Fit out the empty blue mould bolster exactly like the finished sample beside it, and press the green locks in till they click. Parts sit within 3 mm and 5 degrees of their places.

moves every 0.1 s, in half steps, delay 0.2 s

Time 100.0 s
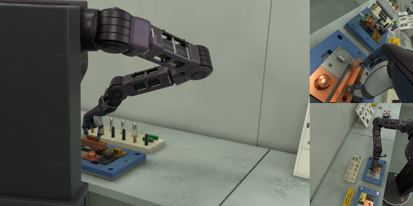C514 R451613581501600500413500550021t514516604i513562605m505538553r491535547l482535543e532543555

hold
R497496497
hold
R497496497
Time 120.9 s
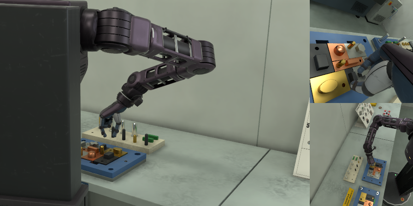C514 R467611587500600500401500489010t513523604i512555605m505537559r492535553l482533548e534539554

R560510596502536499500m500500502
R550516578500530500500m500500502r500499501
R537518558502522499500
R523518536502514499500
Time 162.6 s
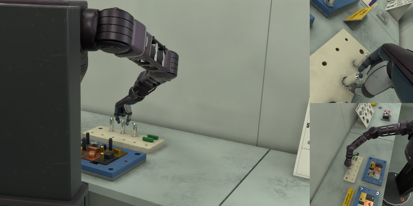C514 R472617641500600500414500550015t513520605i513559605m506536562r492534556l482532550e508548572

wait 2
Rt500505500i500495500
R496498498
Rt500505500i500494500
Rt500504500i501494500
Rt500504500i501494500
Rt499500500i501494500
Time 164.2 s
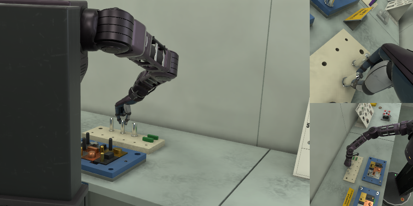C514 R472617641500600500414500550004t513526604i513550606m506536559r492534552l482533547e508548572

R497476500m500500497r500500498l501501498
R497468497
R497448484500496500500m500500498r499500498l500500498
R497432466500490500500
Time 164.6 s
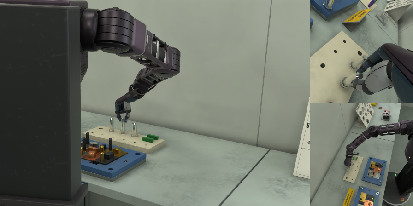C514 R472614641500600500414500550004t513526605i513550605m506537556r492534550l483534545e510546572

R496434429500478500500m500501498r500501498l500500499
R496448395500466500500e575462453
R496466374498460501500e570470446
R493480365498458501500
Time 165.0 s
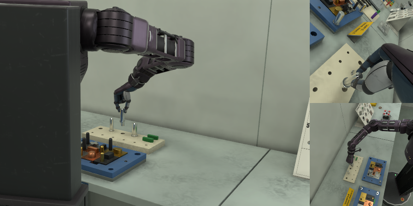C514 R472602630500600500408500540005t513526605i513550605m506537553r492534548l482534544e520538568

R492488363498456501500
R492490363497456500500r499501499l500501499
R493488365497456500500e540490446
R493488365497454500500e536486450
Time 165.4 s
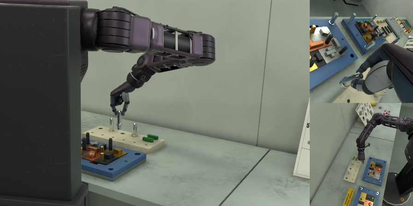C514 R471598603500600501401500511005t513526605i513550605m506538553r492534548l482534543e534533556

R493490365497456500500e530488452
R493492365497456500500e524494455
R492496363497456500500e523496456
R493506368498456501500
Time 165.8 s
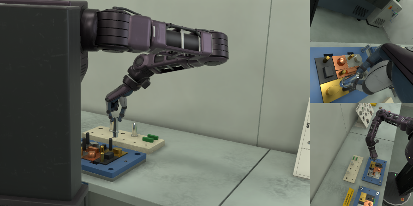C514 R470595575500600501402500480005t513526605i513550605m506538553r491535547l482535543e541531545

R494532393498464501500
R496556426497476500500
R497558460499486498500
R497548484
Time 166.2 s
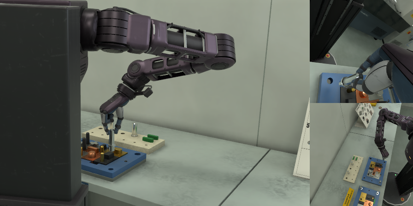C514 R470600550500600501411500454005t513526605i513550605m506538553r491535547l482535543e545532538

R497532497
R497518500
hold
R497502500
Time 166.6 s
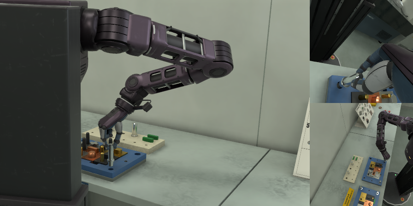C514 R470609547500600500413500450005t513526605i513550605m506538553r491535547l482535543e543538538

hold
hold
Rt502512497r500501500
hold
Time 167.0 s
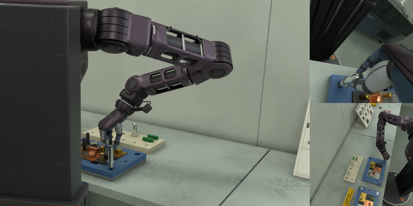C514 R469609547500600500413500450005t513526605i513550605m506538553r491535547l482535543e543538538

hold
R500502500498500501500
R500504500
R497506500
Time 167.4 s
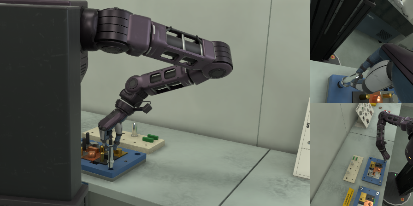C514 R469609547500600500413500450005t514526605i513550605m506538553r491536547l482535543e543538538

R497506500
R497508500
R499510498
R499510498
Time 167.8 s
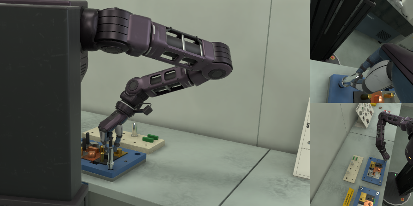C514 R470611547499600499413499450005t514526605i513550605m506538553r491536547l482535543e543539538

R497508500
R497510500
R497510500
R500510500
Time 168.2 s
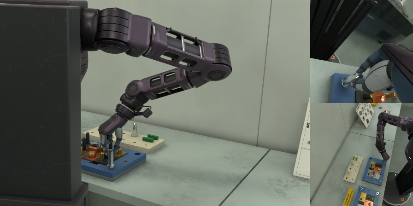C514 R469613547499600499413499450005t514526605i513550605m506538553r491536547l482535543e543540538

R500508500
hold
R497500500
hold
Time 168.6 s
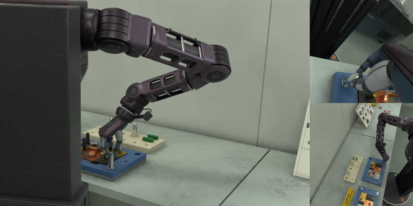C514 R470615547499600499413499450005t514527605i513550605m506538553r491536547l482535543e542541539

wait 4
R498502501
hold
hold
R497500500t500509497i501492497
Rt500503499i500497499
R498498501t500499500i500501500
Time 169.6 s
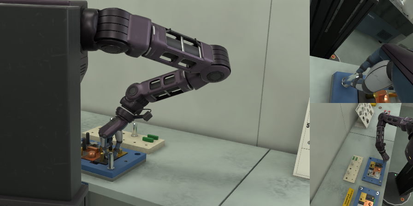C514 R470615547500600500413499450005t514527605i513550605m506538553r491536547l482535543e542541539

R498496501t500497500i500503500
R498488501t500495500i500505500
R497478505500504500500t500493500i500507500m500499504r500499504l500499503
R494468529500514500500t500496500r500499503
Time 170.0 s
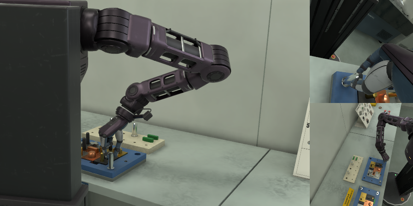C514 R470615547500600499413499450008t514525605i513552606m506538553r491536547l482535543e542541539

R492464558502526499500t499498500m500500506r500498506l500499505e502478511
R490474589502540499500i499500500m500500505r500500503e496482522
R488486611500550500500t499500500m499500505r500500503
R488496625500556500500i500499500m499500502r500500502l500500501
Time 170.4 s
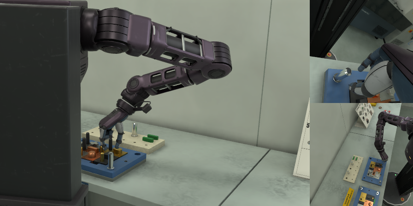C514 R469609553500600500409500459016t513520605i513559606m506537557r492534551l482534546e543538540

R487500628500558500500m500500502l500500501
R487502631500560500500m500500501
R487502631503560500500r500500501e467504547
R486502629503558500500l501500501e464502550
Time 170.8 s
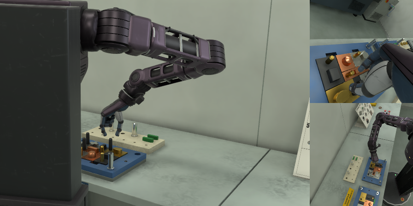C514 R467607579500600499400500497016t512519605i513559606m505536561r492534554l482534549e539538547

R486500629503558500500e458502553
R487502631502560499500
R487502631502560499500l500499501
R487502628503560500500
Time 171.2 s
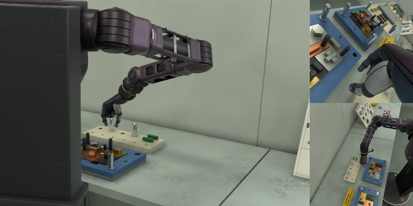C514 R464608606500600499408500539015t512519605i513559606m505536562r492534555l482534550e531539558

R487506628503558500500
R488516614503552497500
R490526591503544497500
R493534556503528497500
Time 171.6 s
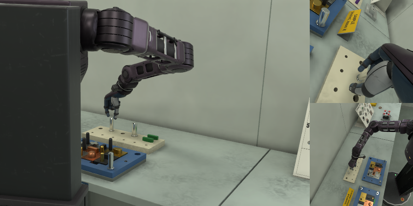C514 R462609634499600499432500574015t512519605i513559606m505536562r492534555l482533550e517541569

R497536527502512499500
R498530507502504499500
R500520500
R499508498
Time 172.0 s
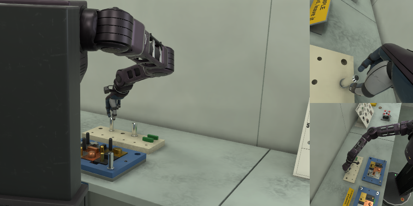C514 R461615648500600499450500586015t512520605i513559606m505536562r492534555l482533551e505546575

hold
hold
hold
hold
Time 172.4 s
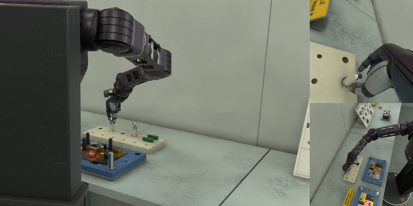C514 R461617648500600500450500587015t512520605i513559606m505536562r492534555l482533551e503548575

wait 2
R499498496
hold
R499498498
hold
Rt500506500i500494500
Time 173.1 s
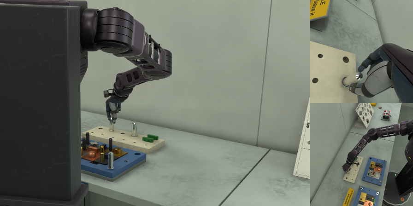C514 R461617648500600500450500587015t512520605i513559606m505536562r492534555l482533551e504548575

R496500498
Rt500506500i500494500
Rt500506500i500493500
R497500500t500506500i500494500
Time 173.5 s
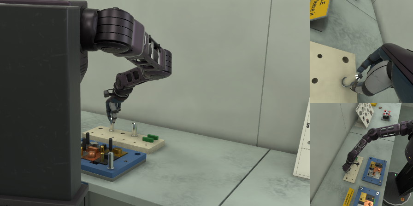C514 R461617648500600500450500587009t512524605i513554606m505536562r492534555l482533551e503548575

Rt500503499i500497499
Rt501508497i501493497m500500499l500500499
Rt501512496i502489496m500500497r500500497l501500498
Rt501513496i502489496
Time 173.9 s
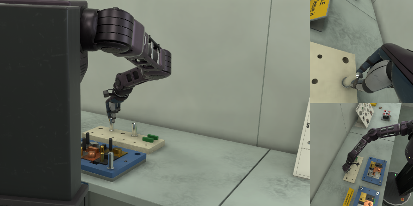C514 R460617648500600500450500587006t512526606i513551606m505536562r492534555l482533551e503548575

Rt501512496m500500497l501500498
Rm500500497r500500498l501500498
R497498497t501508498i501492498r500500498
R497496497t501505499i501495499m500500497r500500498l500500498
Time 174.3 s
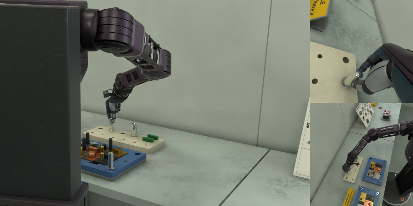C514 R460618648500600500450500587004t512527604i513550606m505537559r492534552l483533548e503548575

R499492498r500501498e504488502
R499486498m500500499l500501499
R499478498r500501500
R496470495
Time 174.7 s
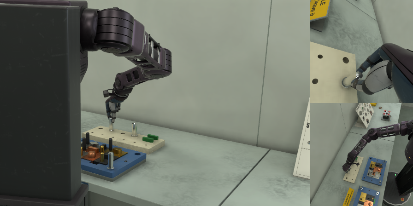C514 R460617648500600500450500587005t513526605i514551606m505537556r492534550l482533546e503547575

R490454485500492500500
R478438469500482500500
R462448438500464500500t501507498i501493498m500500501
R446466411500446500500t501508498i501492497r500500499
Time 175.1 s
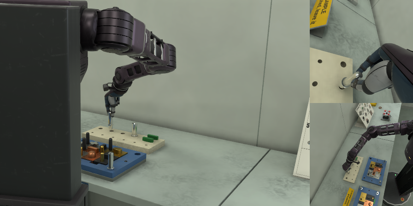C514 R459609646500600500447500585005t513526605i514551606m505537556r492535550l482534546e506543575

R436488397500436500500t501509498i501491497m500500499l500501499e525490489
R433500394500436500500t501510497i501490497r499501498
R437510401497442500500t501511497i501490497m500500498l500500498
R446516414497448500500t501512496i501489496m500500498r500501498l500500498
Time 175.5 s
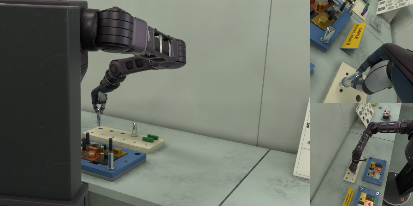C514 R448604628500600501419500559005t513526605i514550606m505537556r492535550l482534545e514539572

R460518439498462501500
R473520460498476501500i502489496m500501498l500501499
R486518478500488500500
R494514490
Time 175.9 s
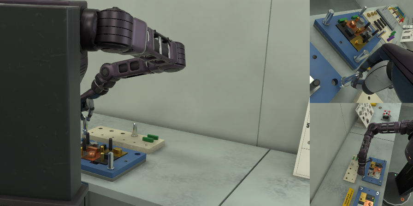C514 R439607613500600500405500530004t513527604i513550606m505537554r492536547l482534543e514542572

R497506497
hold
hold
hold
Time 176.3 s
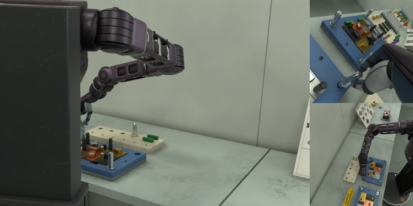C514 R438609611500600500404500527005t513527604i513550606m505538553r492536547l482535543e513544571

R499500498500498503500
R502504499498498507500
R502506499499500508500
R500506500
